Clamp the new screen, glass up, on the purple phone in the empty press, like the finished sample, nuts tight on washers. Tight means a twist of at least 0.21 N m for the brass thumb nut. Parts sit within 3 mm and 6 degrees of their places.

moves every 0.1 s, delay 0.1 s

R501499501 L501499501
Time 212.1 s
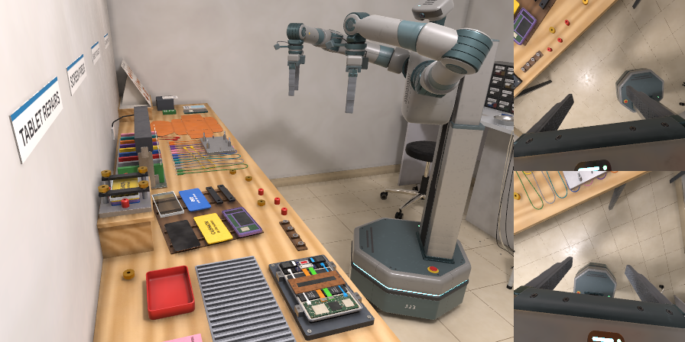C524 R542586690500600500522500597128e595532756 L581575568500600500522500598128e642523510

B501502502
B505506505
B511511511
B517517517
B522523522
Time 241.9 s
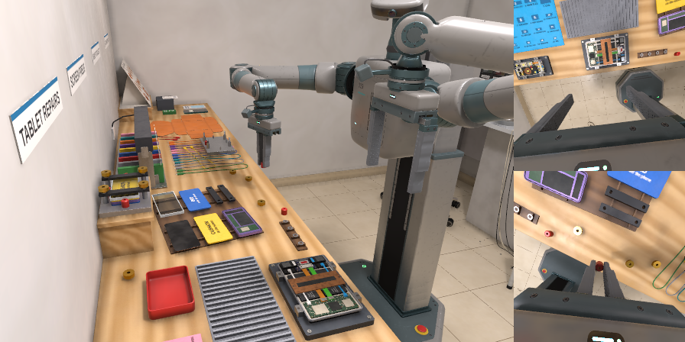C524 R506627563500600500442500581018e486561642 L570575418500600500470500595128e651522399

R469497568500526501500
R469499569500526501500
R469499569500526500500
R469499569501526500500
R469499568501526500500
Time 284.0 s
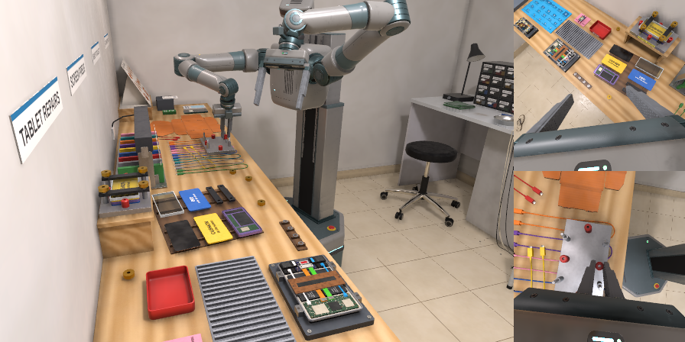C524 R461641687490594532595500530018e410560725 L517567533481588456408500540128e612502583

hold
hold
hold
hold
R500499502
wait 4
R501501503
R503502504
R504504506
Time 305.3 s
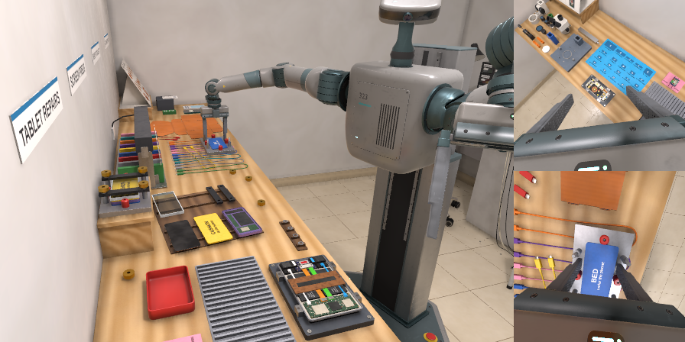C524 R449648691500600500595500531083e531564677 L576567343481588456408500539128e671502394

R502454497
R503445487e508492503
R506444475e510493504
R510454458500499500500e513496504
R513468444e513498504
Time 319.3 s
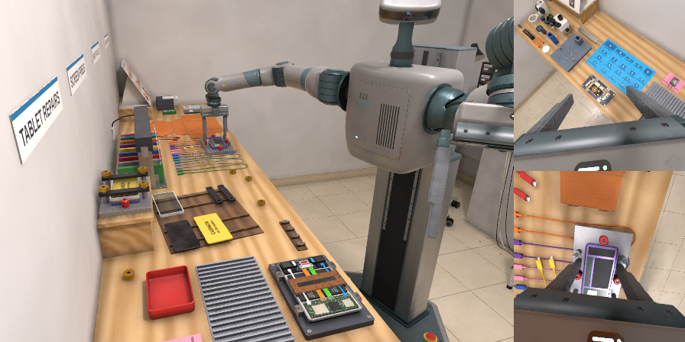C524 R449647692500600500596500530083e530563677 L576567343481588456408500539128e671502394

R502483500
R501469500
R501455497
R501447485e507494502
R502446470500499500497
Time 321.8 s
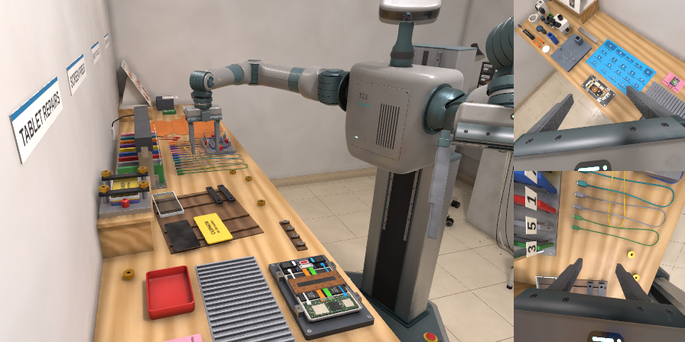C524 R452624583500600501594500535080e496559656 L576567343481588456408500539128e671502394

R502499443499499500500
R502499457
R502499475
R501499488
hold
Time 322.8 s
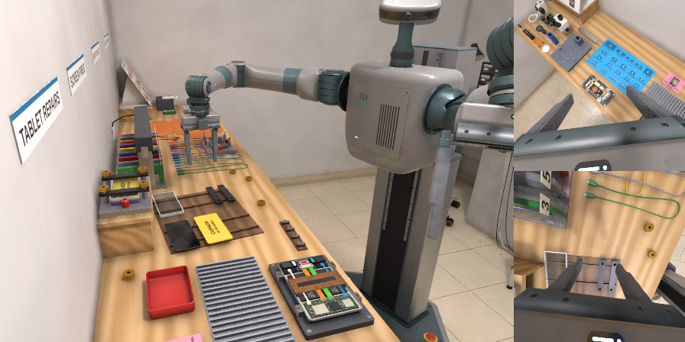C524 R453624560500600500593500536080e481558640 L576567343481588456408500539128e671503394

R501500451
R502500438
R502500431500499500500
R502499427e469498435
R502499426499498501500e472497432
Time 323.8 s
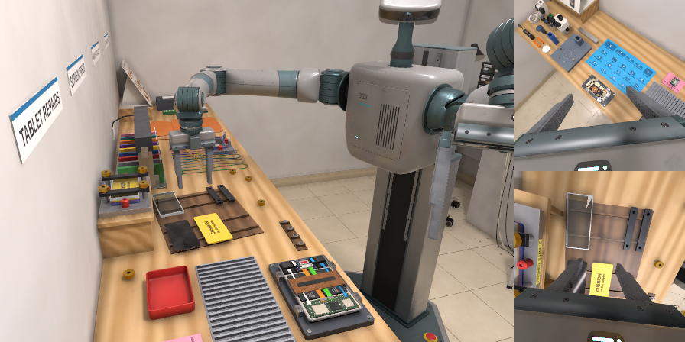C524 R454625509500600501592499539080e462558597 L576567343481588456408500539128e671502394

R502501427499498501500
R502506429
R502512434e502504433
R502521445
R502529457499499500500
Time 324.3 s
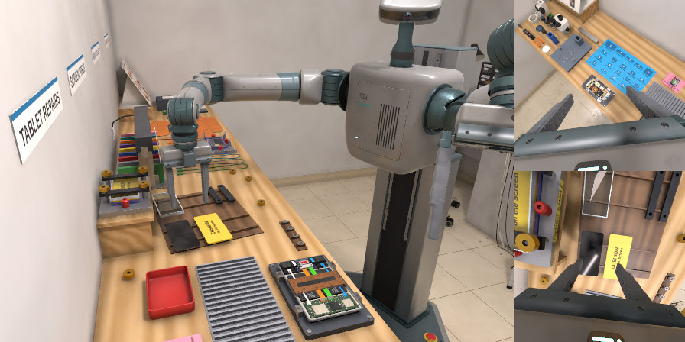C524 R454626484500600501591499541080e461559568 L576567342481588456408500539128e672502394

R501533473
R500531485
R500525494
R501519499
R501511500
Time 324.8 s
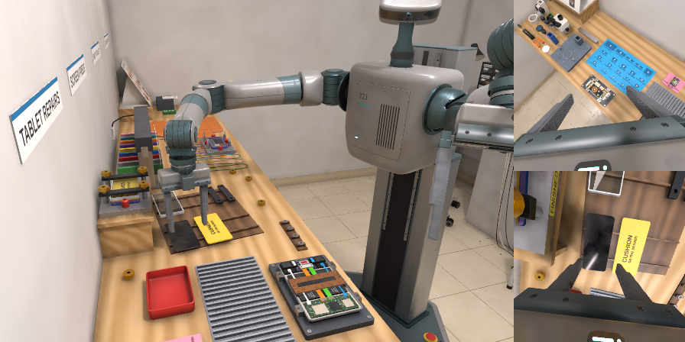C524 R455639472500600501591499541080e462564556 L576567342481588456408500539128e672502394

R500506501
R500502501
hold
hold
hold
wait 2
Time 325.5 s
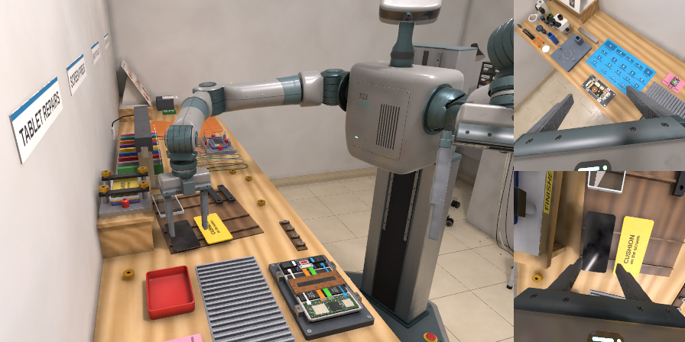C524 R455641471500600500591500541080e462566556 L576567342481588456408500539128e672502394

R500499502
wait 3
R497499503
R495498504
R491498507
R489497508
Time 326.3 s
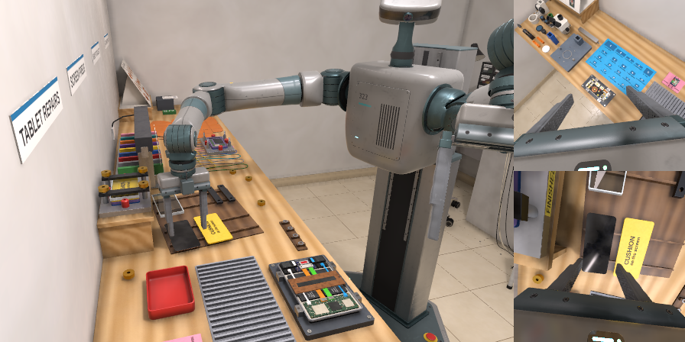C524 R454641472500600500591500541080e462566556 L576567342481588456408500539128e672502394

R490497508
R492498506
R495498504
R497499503
hold
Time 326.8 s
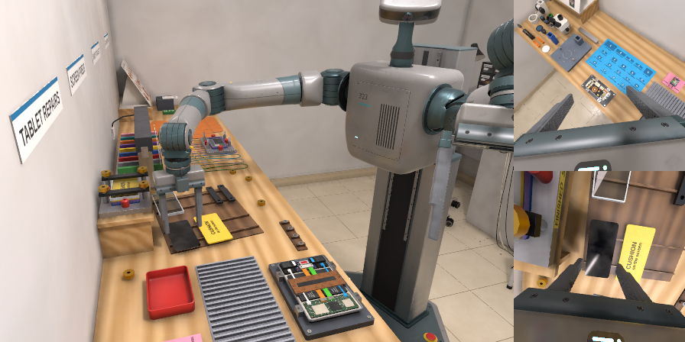C524 R451640474500600500591500541080e462565558 L576567342481588456408500539128e672502394

R499499502
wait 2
R500503501
R500508501
R500515501
R500519501
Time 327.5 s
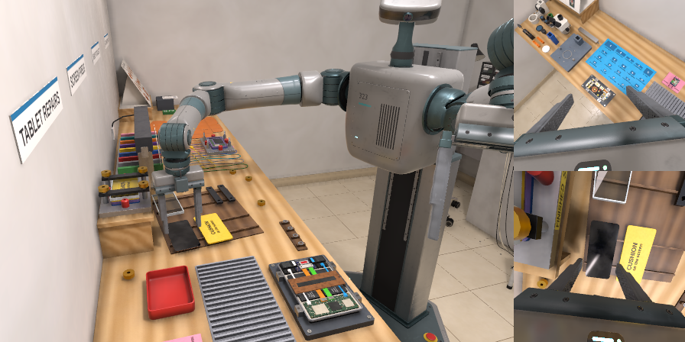C524 R450641474500600500591500541080e462566558 L576567342481588456408500539128e672503394

R500520501
R501518501
R501514501
R500509501
hold
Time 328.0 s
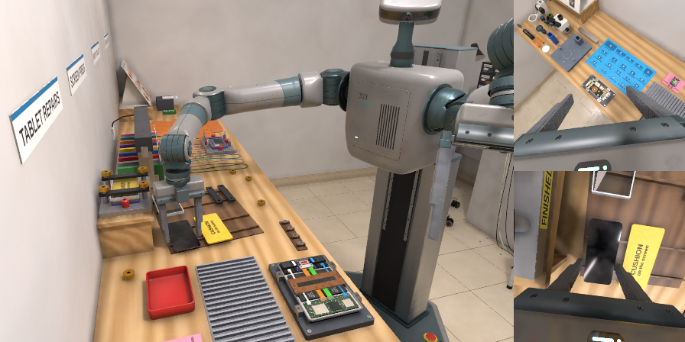C524 R450648474500600501591499541080e462570558 L576567342481588456408500539128e672503394

R500502501
hold
hold
R501501501500500500489
hold
hold
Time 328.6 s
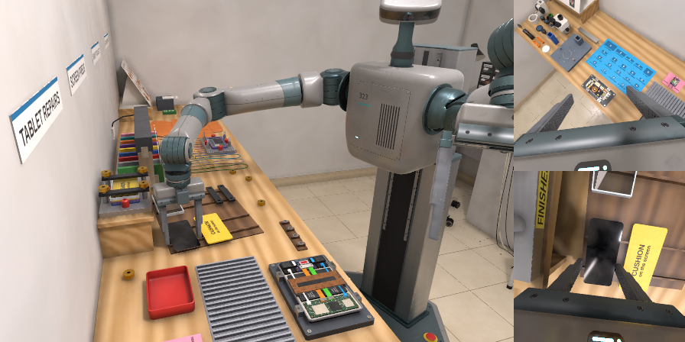C524 R450650474500600500591500541076e462570558 L576567342481588456408500539128e672502394

hold
hold
R501501501500500500497
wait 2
R501493501
R501484502
R500468505
R500454510
R501446524
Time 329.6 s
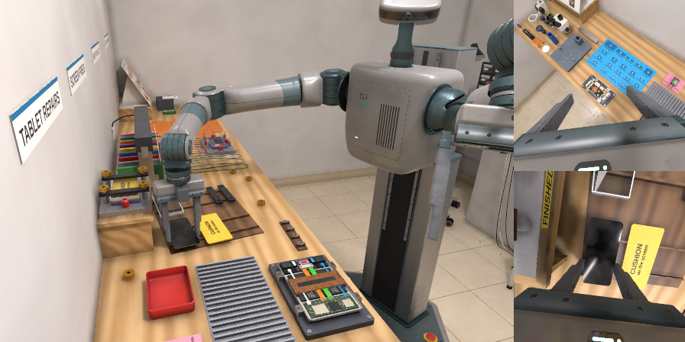C524 R450646474500600500591500541072e462569558 L576567342481588456408500539128e672503394

R502446538500501500500
R502454554
R502465564
R502477572500501499500
R502486575e505493569
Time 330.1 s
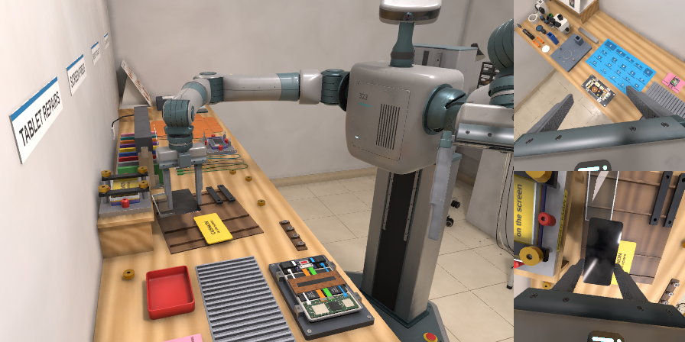C524 R450627489499600500591501541072e460559574 L576567342481588456408500540128e672503394

R503493577501502499500e509495572 Le497496499
R503497578
R504499578
R503499578500501500500
R503499578
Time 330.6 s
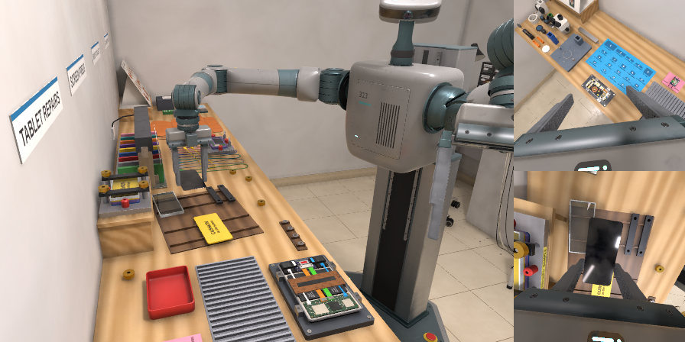C524 R450624519500600500592500539072e464557603 L576567343481588456408500539128e672502394

R503499578500502500500
R504499577
R504499577
R503499577501501499500
R503499577
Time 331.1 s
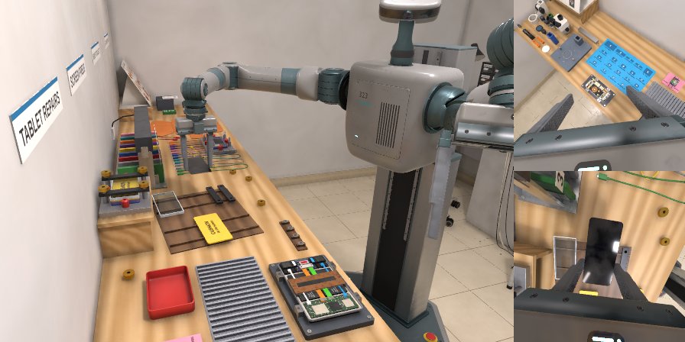C524 R451624549499600499593501537072e475558631 L576567343481588456408500540128e671502394

R503499577501502500500
R503499577
R503499578
R504499578e550502544
R504499577500501500500e550503540
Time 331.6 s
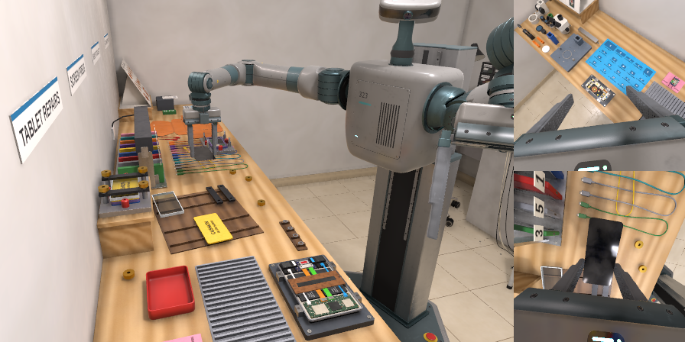C524 R451624576499600500593501536072e493558654 L576567343481588456408500540128e671502394

R503499577500502500500e549503537
R503498577e547503532
R503499577e546502529
R504499577501501500500e544502525
R504499577501501500500e542502521
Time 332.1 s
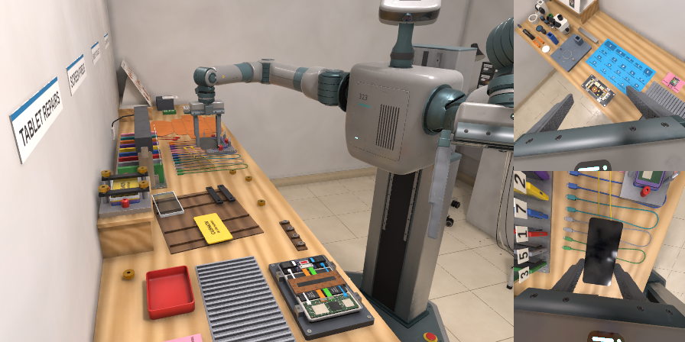C524 R452624610500600499594501534072e513559669 L576567343481588456408500540128e671503394

R503499577501502500500e539502518
R503499577e535502514
R503499577e532502511
R504499577501501500500e528502510
R504499577e523500508
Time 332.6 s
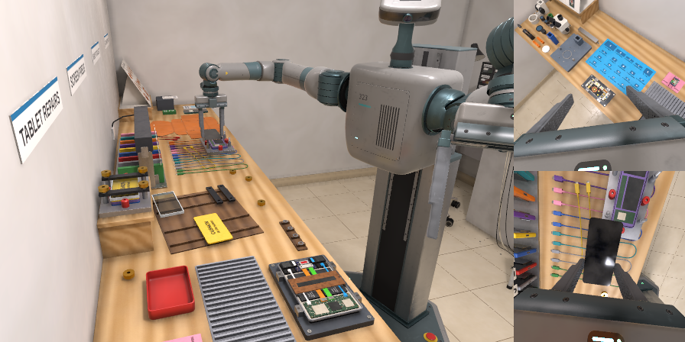C524 R452624640500600500595500533072e529560676 L576567343481588456408500540128e671503394

R504501576501502500500e519501506
R503507573
R503514566
R503525552
R503533536501501501500
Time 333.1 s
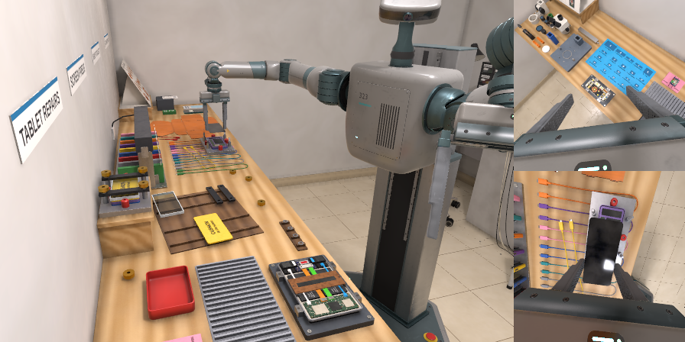C524 R453626669500600499595500531072e537560679 L576567343481588456408500539128e671502394

R501536520e501506500
R501533510e500507500
R501526503
R501519501
R501511500
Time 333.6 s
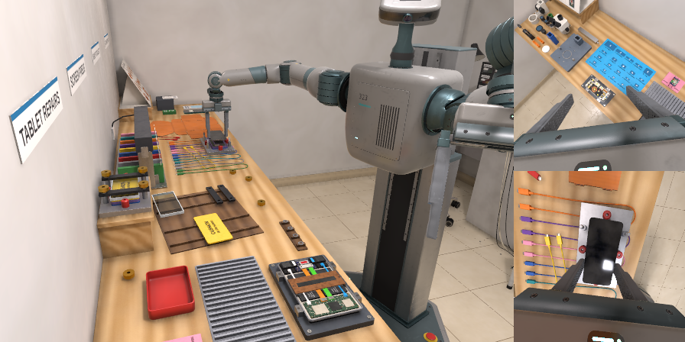C524 R453639678500600500595500530072e537562679 L576567343481588456408500540128e671503394

hold
hold
R501500500
hold
hold
hold
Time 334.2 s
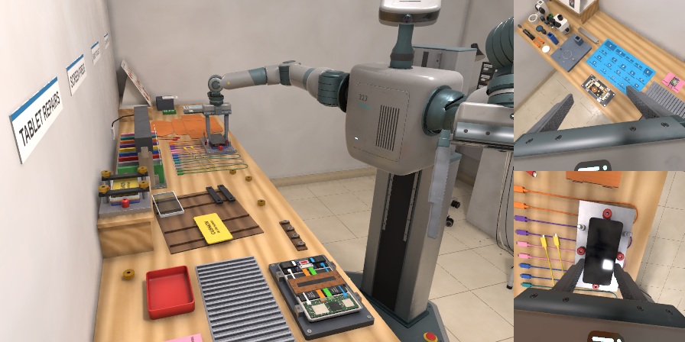C524 R453642679500600500595500530072e537562679 L576567343481588456408500539128e671503394

hold
hold
R501498499
hold
hold
R501499499
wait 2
R501500500
R501501501
R501503501
R501504501
R501505500
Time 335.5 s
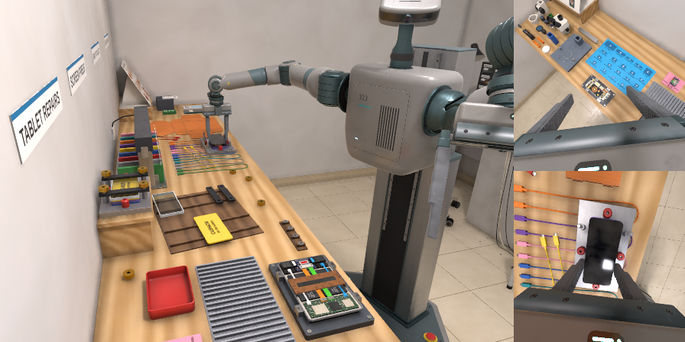C524 R453642678500600500595500530072e537562679 L576567343481588456408500539128e671503394

R501505500
R501505500
R501505500
R501504500
hold
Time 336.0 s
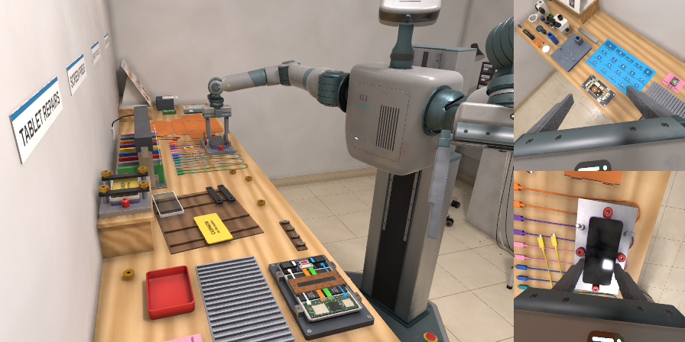C524 R453645678500600500595500530072e537562679 L576567343481588456408500539128e671503394

hold
hold
R501499500500500500510
hold
hold
R501499500
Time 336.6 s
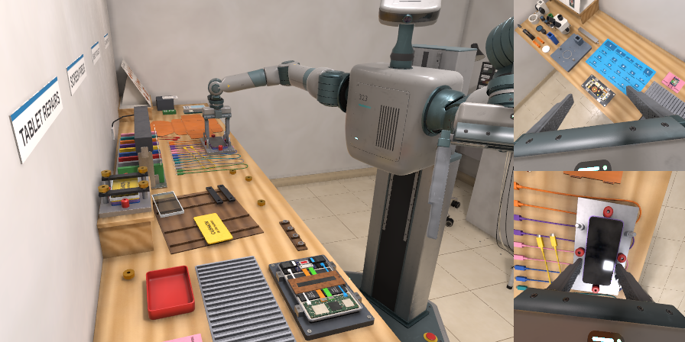C524 R453646678500600500595500530082e536562679 L576567343481588456408500539128e671503394

R501495500
R501488500
R501476500
R501461499e503498501
R502451490500499500500
R502447475
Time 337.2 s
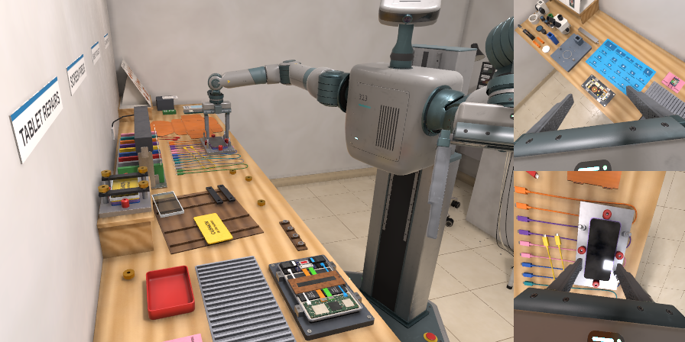C524 R453638678500600500595500530082e537561679 L576567343481588456408500539128e671503394

R503454457
R504468442500499500500
R505481432e492499498
R506491427499498500500e487502497
R506496425e482503495
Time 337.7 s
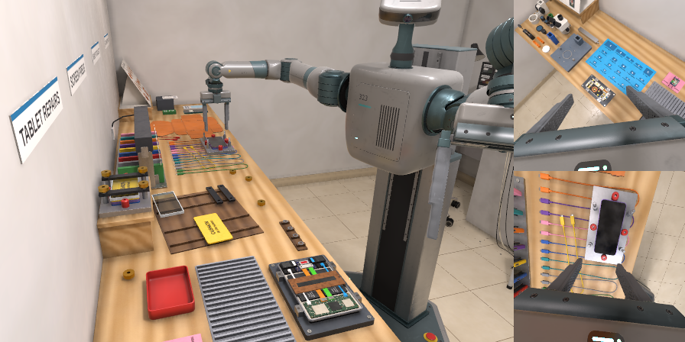C524 R454624659499600501595500531082e537559679 L576567343481588456408500539128e671503394

R506498424499498500500e477501493
R506499424e472500491
R506499423499498499500e468500488
R506499423e464500486
R506500424e460500483
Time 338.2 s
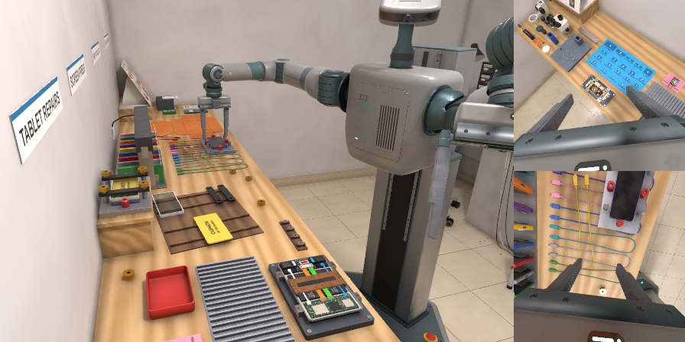C524 R456624629500600501594500534082e529560676 L576567343481588456408500539128e671503394

R506500424499499500500e457500480
R506499424
R506499424499498500500
R506499424
R506499424
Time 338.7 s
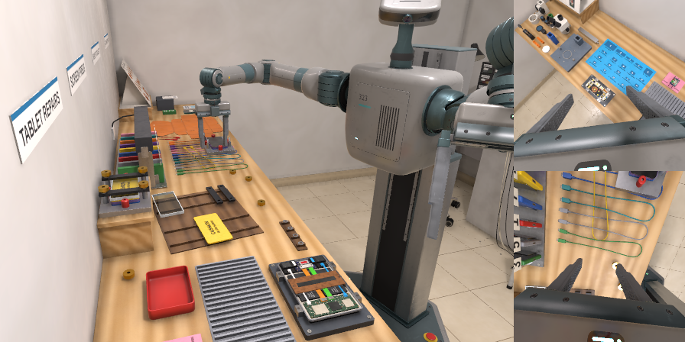C524 R458624599500600500594500535082e512560668 L576567343481588456408500539128e671503394

R505499424500498500500
R505499424
R506499424
R506499424499499500500
R506499425499499500500e451499442 Le499500500
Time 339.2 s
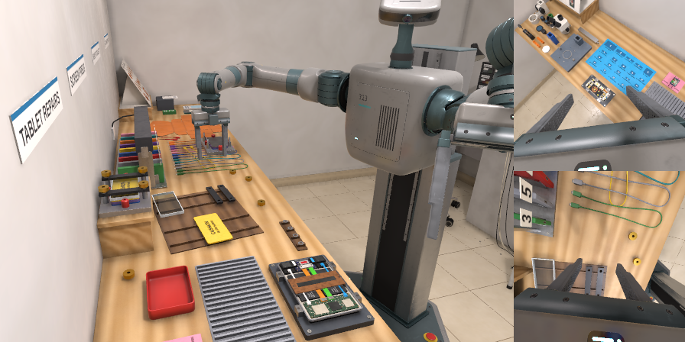C524 R460624569500600501593500537082e491560651 L576567343481588456408500539128e671503394

R506499425499498500500e454498438
R505499425e457497435
R506499424
R506499424499499500500
R506499424499498500500
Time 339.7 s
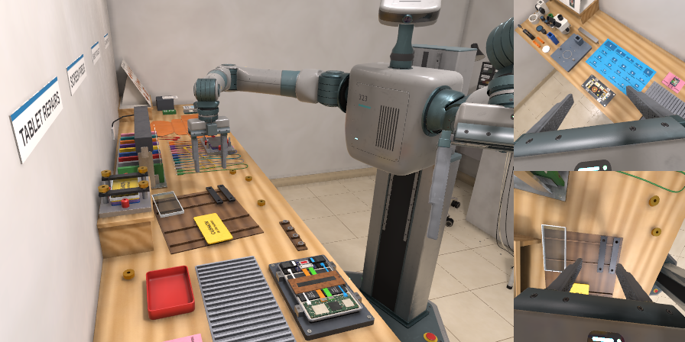C524 R462624539500600501592500538082e473559626 L576567343481588456408500539128e671503394

R505500424
R505502425e477501425
R505507427e482502427
R505515435500499500500
R504524446
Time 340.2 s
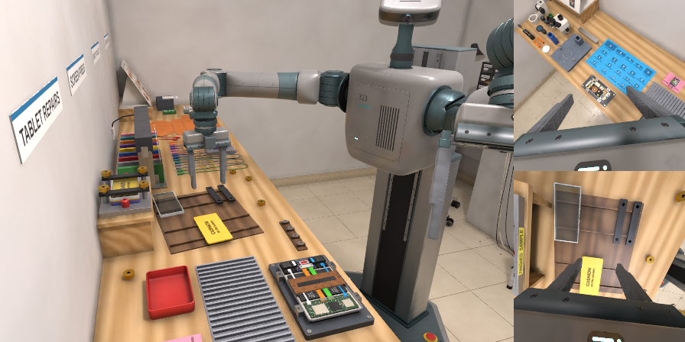C524 R464625510501600501592499540082e462560597 L576567342481588456408500539128e671503394

R503530461499498501500
R502532476
R502530488
R501524495
R501516499
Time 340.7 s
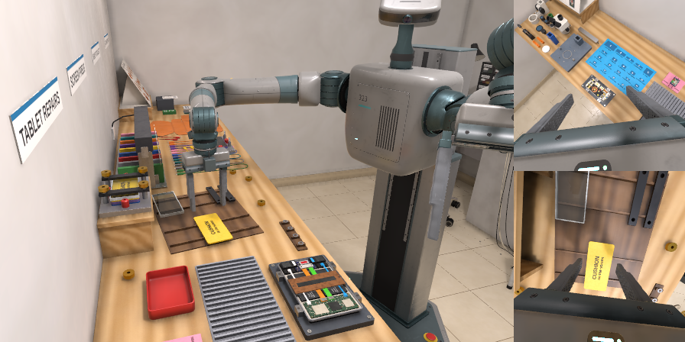C524 R466636496500600501591500542082e460565581 L576567342481588456408500539128e671503394

R500509500
R500504501500500500500
hold
hold
hold
